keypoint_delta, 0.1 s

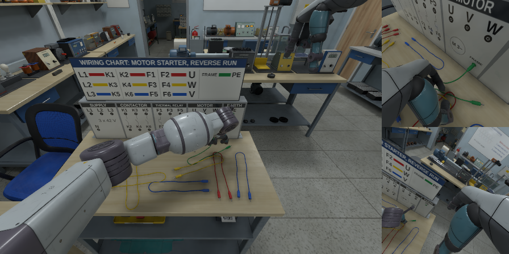R 313 129 492, 0 100 0, 0 0 100, 83, tips 21 -14 152, 22 125 154, 8 54 93. L 151 608 636, 47 87 17, 84 -37 -39, 13, tips 24 -35 134, 26 -81 135, 9 -55 92. Base. Head 0 38. Camera 1520, 0 62 79, 100 0 0

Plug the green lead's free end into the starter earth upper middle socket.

R501500501500501495500501504t500500500i500504498m500500500 L539513528478516483475508502t500500500i500500500m500500499 B500500500
